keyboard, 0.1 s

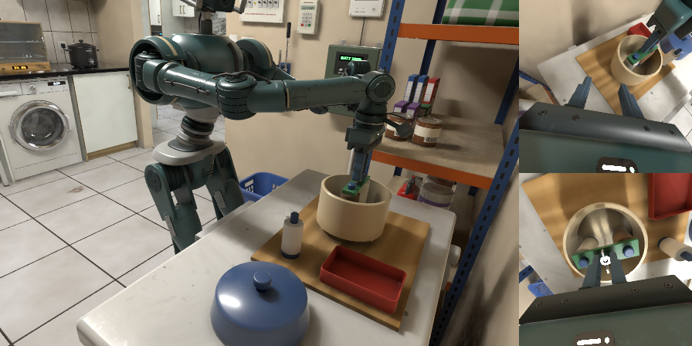R 260 306 701, 0 100 -1, -58 0 -82, 17. L 343 244 892, 13 70 -71, -98 0 -18, 50. Base. Camera 1325, 2 41 91, 100 -6 0

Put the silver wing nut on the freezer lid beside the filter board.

R> r1 x17
